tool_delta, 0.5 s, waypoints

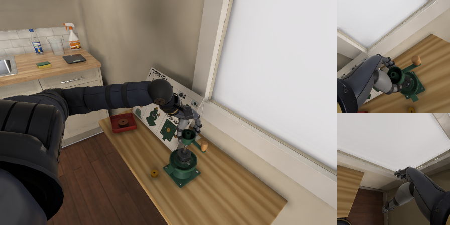R 328 113 124, 0 100 0, 94 0 34, 96, tips 15 -12 123, 21 106 124, 4 106 125, -13 107 122, -28 104 102. L 91 436 467, 5 100 -7, -81 0 -59, 51, tips 15 -13 125, 24 -78 125, 7 -79 125, -10 -42 56, -22 -42 51. Camera 661, 3 59 81, 100 -5 0

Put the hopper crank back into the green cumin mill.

R500500500500500500500 L489496507499501498485t502476496i499512498m500513497r500500500l500499499
